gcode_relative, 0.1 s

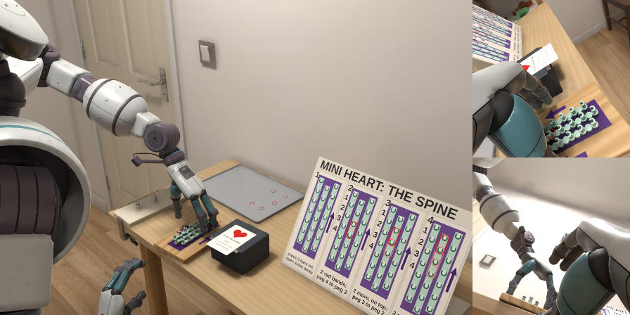R 322 98 7, 87 49 0, 0 0 100, 84, tips 21 6 153, 30 110 155, 6 111 155. L 533 183 65, 0 -1 -100, -25 97 -1, 96, tips 21 -1 153, 29 -117 155, 6 -119 155. Camera 20 -893 832, 48 76 -44, 83 -55 -5

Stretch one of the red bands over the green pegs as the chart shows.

T1 G91 G1 X0.0 Y0.0 Z0.0 A0.0 B0.0 C0.0 S84.2
T2 G91 G1 X0.3 Y-1.4 Z-3.2 A0.0 B0.0 C0.0 S80.3
T2 M100 (thumb) 0.0 -3.2 -0.1
T2 M100 (index) 0.5 3.4 0.0
T2 M100 (middle) 0.0 3.6 -0.1
